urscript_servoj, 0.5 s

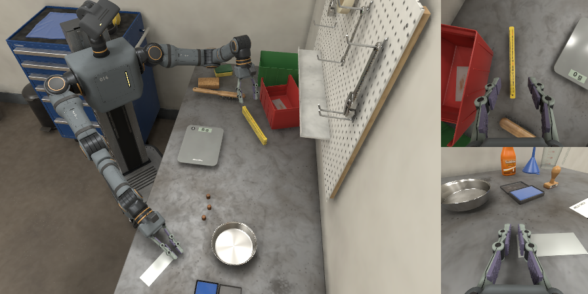R joints 62 -2 37 16 -34 161, 877 -156 18, 89 19 -41, 20 -98 0, 14. L joints 38 67 99 76 -105 -3, 513 448 131, 41 -11 -91, -26 -97 0, 56. Torso joints 587. Camera 1287 -268 1003, -53 39 -76, 59 81 0
servoj([1.0787, -0.0296, 0.6391, 0.2877, -0.5888, 2.8153]) # right
rq_move(221) # right
servoj([0.6577, 1.1724, 1.7288, 1.3201, -1.8397, -0.0563]) # left
rq_move(121) # left
set_torso([0.587])

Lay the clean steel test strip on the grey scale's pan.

servoj([0.9077, -0.0110, 1.0080, 0.2399, -0.8721, 2.8797]) # right
